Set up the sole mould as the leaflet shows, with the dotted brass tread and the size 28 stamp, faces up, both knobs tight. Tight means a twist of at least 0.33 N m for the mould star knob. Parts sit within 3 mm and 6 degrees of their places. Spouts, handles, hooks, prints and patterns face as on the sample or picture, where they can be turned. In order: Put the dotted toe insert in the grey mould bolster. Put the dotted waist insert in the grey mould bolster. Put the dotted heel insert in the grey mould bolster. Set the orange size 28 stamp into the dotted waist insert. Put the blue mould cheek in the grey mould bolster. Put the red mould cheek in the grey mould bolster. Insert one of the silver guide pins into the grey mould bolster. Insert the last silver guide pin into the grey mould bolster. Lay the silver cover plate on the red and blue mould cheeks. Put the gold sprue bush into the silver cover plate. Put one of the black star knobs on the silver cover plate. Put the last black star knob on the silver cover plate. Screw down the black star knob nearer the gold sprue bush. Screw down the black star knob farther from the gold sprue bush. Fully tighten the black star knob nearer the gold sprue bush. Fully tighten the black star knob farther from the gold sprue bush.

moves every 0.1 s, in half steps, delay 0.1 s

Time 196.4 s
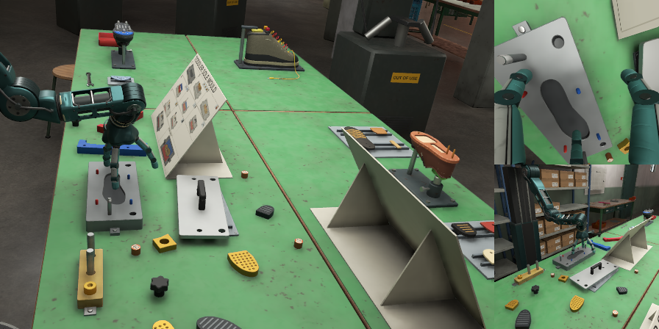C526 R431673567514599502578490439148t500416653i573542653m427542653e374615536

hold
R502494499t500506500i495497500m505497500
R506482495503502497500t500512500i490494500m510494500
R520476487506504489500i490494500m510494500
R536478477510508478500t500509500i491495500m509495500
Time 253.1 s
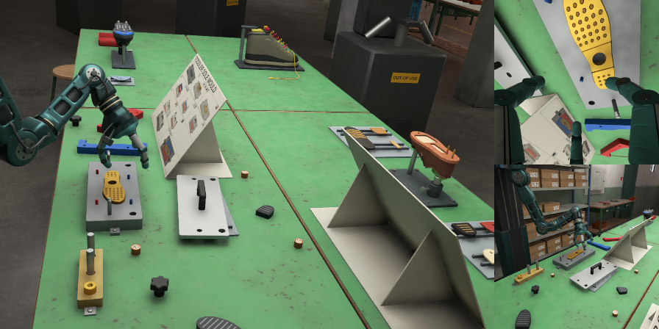C526 R433662568521595522422502562102t500437653i550529653m450529653e376636516

R524488485524524485500t500508500i490494500m510494500
R524488485526524484500t500508500i490494495m510494495
R525488487526524484500t500508500i490494490m510494490
R527486488524524485500t500508500i490494486m510494486
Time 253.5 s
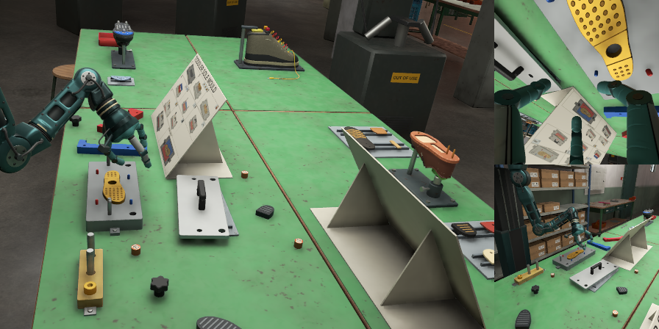C526 R439659565536587534434498575076t500447653i537522651m462522651e373637511

R530484489524522485500t500511495i490494488m510494488
R531484491527522486500t500512491i490494492m510494492
R533484492528522485500t500511489i497498497m504498497
R539480494528522485500t500512488i497498499m502499499
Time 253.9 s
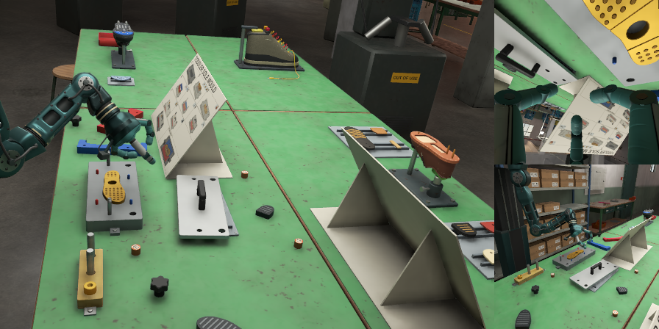C526 R446656563551575542447488584048t500460646i525514637m475515637e371638506

R542480496527520488500t500511492i498499500m502499500
R547480501527520488500t500509495
R544484506525516491500t500502501i498499499m502499499
R536492508516512497500t500497503i494496497m506496497
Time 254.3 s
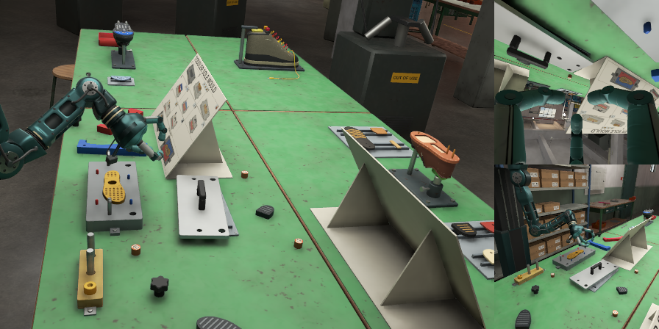C526 R456651563564560547459475588037t500473637i523513637m477513637e372639505

R523496507524520509500t500497500i499500500m501499500
R509500505546538530500t500503498
R501500502563552544500
R500498500568558549500
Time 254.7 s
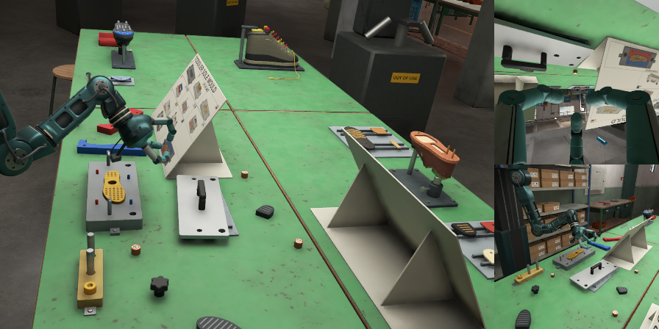C526 R460650564567556549483448584035t500472637i521512636m479512636e376637508

R500500500566558549500
R502500499566556549500
R502500499568556549500
R499500498570556548500
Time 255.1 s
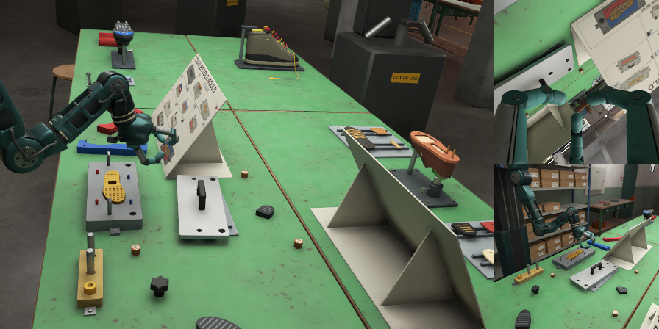C526 R460650564567556548537418545034t500474637i522513636m478512636e382636510

R499500498570556548500
R497500499569556550500
R498500501569556550500
R501500502570556550500
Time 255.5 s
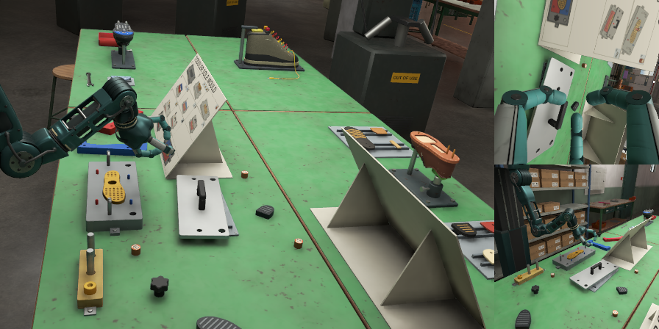C526 R460650564567557548571432481034t500474637i522513636m478512636e383636505

R500500500554544537500
R499500498526522519500
R498500501
hold
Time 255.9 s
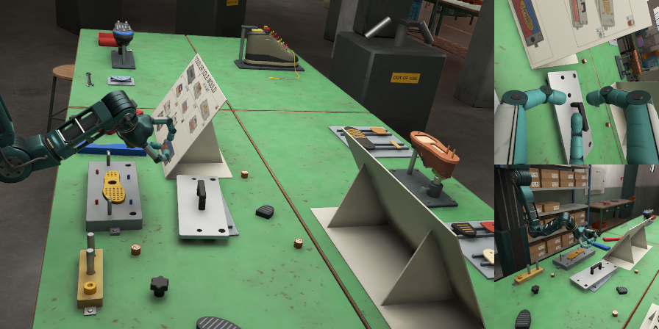C526 R460650564567557548574460445034t500474637i522513636m478512636e380638501

hold
B503500498
B514500493
B528500485
